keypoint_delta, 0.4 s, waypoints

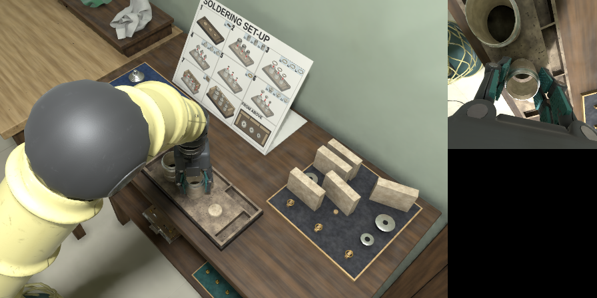R -71 899 584, 0 100 0, 100 0 9, 50. Camera 977, 0 79 61, 100 0 0

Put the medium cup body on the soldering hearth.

R499502500505500500496500499
